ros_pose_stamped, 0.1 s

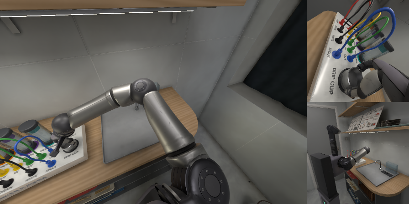R 535 102 933, -1 1 -100, 80 59 0, 49, tips 13 8 104, 20 70 105, 5 70 105, -8 36 48. Base. Head -43 45. Camera 111 -56 1411, 52 -48 -70, -68 -74 0
pose: {position: {x: 0.5346, y: 0.1021, z: 0.9327}, orientation: {x: -0.450, y: -0.893, z: -0.001, w: 0.005}}
gripper: {position: 0.0487}
thumb: {thumb_x: 0.0127, thumb_y: 0.0082, thumb_z: 0.1044}
index: {index_x: 0.0200, index_y: 0.0696, index_z: 0.1051}
middle: {middle_x: 0.0052, middle_y: 0.0695, middle_z: 0.1053}
ring: {ring_x: -0.0084, ring_y: 0.0356, ring_z: 0.0479}
base: {forward: 0.0000, left: 0.0000, turn_left: 0.000}
head: {pan: -0.742, tilt: 0.780}

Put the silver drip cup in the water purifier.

pose: {position: {x: 0.5347, y: 0.1021, z: 0.9305}, orientation: {x: -0.450, y: -0.893, z: -0.001, w: 0.003}}
gripper: {position: 0.0335}
thumb: {thumb_x: 0.0132, thumb_y: 0.0148, thumb_z: 0.1044}
index: {index_x: 0.0196, index_y: 0.0660, index_z: 0.1050}
middle: {middle_x: 0.0052, middle_y: 0.0672, middle_z: 0.1053}
ring: {ring_x: -0.0084, ring_y: 0.0352, ring_z: 0.0490}
base: {forward: 0.0000, left: 0.0001, turn_left: 0.000}
